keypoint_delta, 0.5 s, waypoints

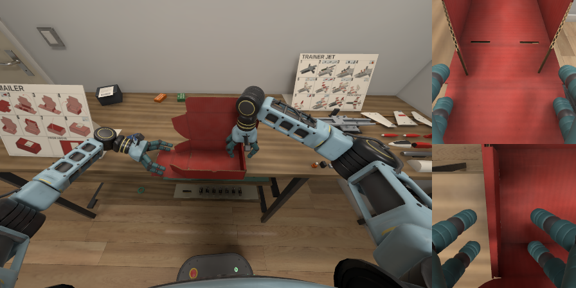R 96 441 355, 0 100 0, -100 0 3, 50, tips 18 -33 131, 19 33 131, -19 33 131, -19 -33 131. L -215 492 360, 87 50 -3, -3 0 -100, 103, tips 19 60 131, 19 -59 131, -19 -62 131, -19 61 131. Base. Head -4 48. Camera 1341, 0 75 67, 100 0 0

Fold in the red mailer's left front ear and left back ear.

R442505507507496499521504498t500504499i500492499m500493499r500506499 L499500499502500545499500453t500476502i500536501m500537502r500464502 B500500499
